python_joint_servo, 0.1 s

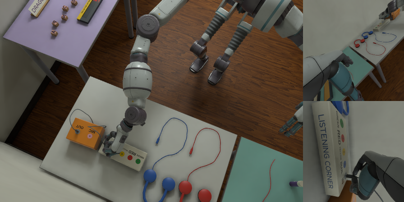R joints 124 10 -100 45 32 -45 17, 1154 -93 837, 50 -62 -60, 82 57 9, 0, tips 22 43 133, 27 69 135, 9 56 79. L joints 30 68 46 123 77 -99 16, 532 553 1002, 0 0 -100, -100 0 0, 119, tips 21 13 152, 30 -130 154, 6 -130 154. Torso joints 270. Base. Camera 1167 222 2106, -26 -20 -94, -61 79 0
right.servo_j([2.161, 0.166, -1.747, 0.785, 0.552, -0.792, 0.293])
right.gripper.move(0.000)
right.move_thumb(0.022, 0.043, 0.133)
right.move_index(0.027, 0.069, 0.135)
right.move_middle(0.009, 0.056, 0.079)
left.servo_j([0.525, 1.184, 0.803, 2.148, 1.339, -1.724, 0.286])
left.gripper.move(0.119)
left.move_thumb(0.021, 0.013, 0.152)
left.move_index(0.030, -0.130, 0.154)
left.move_middle(0.006, -0.130, 0.154)
torso.move(0.270)
base.move(0.000, 0.000, 0.000)

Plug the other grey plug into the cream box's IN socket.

right.servo_j([2.164, 0.167, -1.745, 0.780, 0.556, -0.788, 0.284])
right.gripper.move(0.002)
right.move_thumb(0.023, 0.041, 0.132)
right.move_index(0.027, 0.071, 0.135)
right.move_middle(0.009, 0.055, 0.079)
